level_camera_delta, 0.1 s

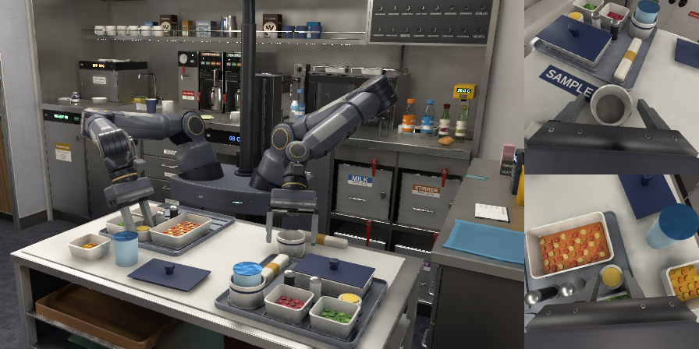R -292 451 1119, 35 90 -27, -61 0 -79, 43. L 80 447 1059, -7 74 -67, -99 0 10, 95. Base. Camera 491, 1 26 96, 100 -2 0

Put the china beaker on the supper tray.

R499502500500500500495 L500504498500500500483
